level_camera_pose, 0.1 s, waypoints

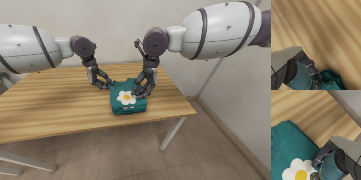R 5 330 342, -60 76 -25, 69 65 30, 14, tips 21 41 153, 30 75 155, 5 76 155. L -162 363 452, 70 71 9, 70 -71 8, 0, tips 19 -45 154, 31 -64 155, 8 -64 156. Base. Head -10 42. Camera 1249, 0 67 74, 100 0 0
R501583335440576475569565530014t500500500i500500500m500500500 L460591363570571509570429508000t500500500i500500500m500500500 B500500500 E500500

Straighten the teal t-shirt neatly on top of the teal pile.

R502586335440576475569565530013m500500499 L460591363571569509569428509000t506462483i497522489m498513493 E499500
